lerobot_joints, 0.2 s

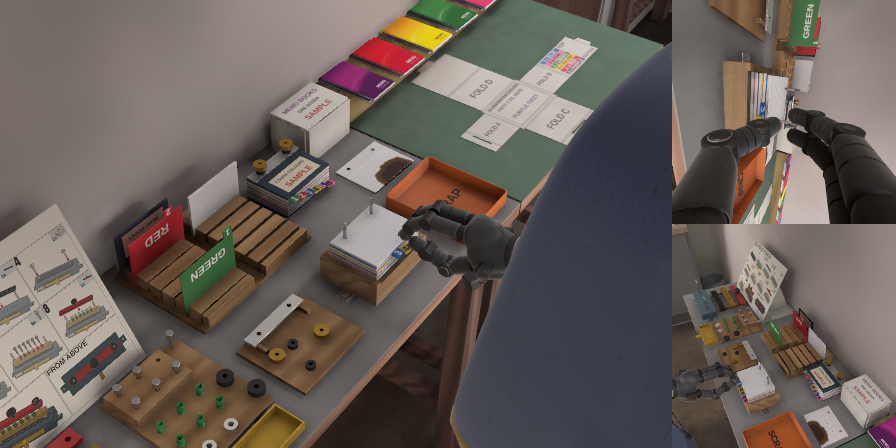R joints 17 56 -83 130 52 -31 24, 580 -155 919, 90 31 -31, 28 15 95, 7, tips 0 -15 176, 15 15 177, -15 15 178. Torso joints 845. Base. Camera -295 657 2028, 59 -44 -67, -59 -81 0
{"j1.pos": 17.2, "j2.pos": 56.1, "j3.pos": -82.8, "j4.pos": 129.6, "j5.pos": 51.9, "j6.pos": -30.7, "j7.pos": 23.8, "grip.pos": 5, "thumb_x.pos": 0.0, "thumb_y.pos": -15.0, "thumb_z.pos": 176.0, "index_x.pos": 15.2, "index_y.pos": 14.5, "index_z.pos": 177.5, "middle_x.pos": -15.2, "middle_y.pos": 15.0, "middle_z.pos": 177.9, "t1.pos": 845.0, "forward.pos": 0.0, "left.pos": 0.0, "turn_left.pos": 0.0}

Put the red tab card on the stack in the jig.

{"j1.pos": 23.2, "j2.pos": 61.6, "j3.pos": -84.9, "j4.pos": 131.6, "j5.pos": 41.2, "j6.pos": -29.3, "j7.pos": 23.0, "grip.pos": 7, "thumb_x.pos": 0.0, "thumb_y.pos": -17.2, "thumb_z.pos": 176.0, "index_x.pos": 15.2, "index_y.pos": 16.3, "index_z.pos": 177.5, "middle_x.pos": -15.2, "middle_y.pos": 15.2, "middle_z.pos": 177.9, "t1.pos": 844.5, "forward.pos": 0.0, "left.pos": 0.0, "turn_left.pos": 0.0}
